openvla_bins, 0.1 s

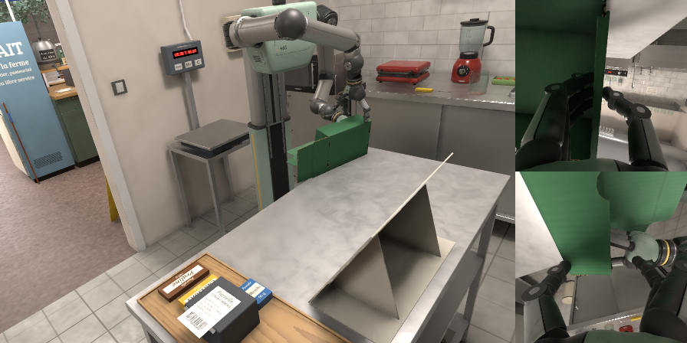R 417 -239 1466, 21 77 60, -55 -41 72, 93, tips 0 -56 144, 23 102 129, 0 55 147, -23 102 129. L 463 -163 1510, 53 53 -66, 85 -31 43, 6, tips 0 9 145, 23 -15 148, 0 -15 147, -23 -16 146. Base. Camera 1516, -11 -89 -44

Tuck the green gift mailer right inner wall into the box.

128 128 128 128 128 128 186 128 128 128 128 128 128 128 128 128 128 128 128 126 127 132 128 133 130 0 128 128 128 128 128 128 128 128 128 128 128 128 128 128 128
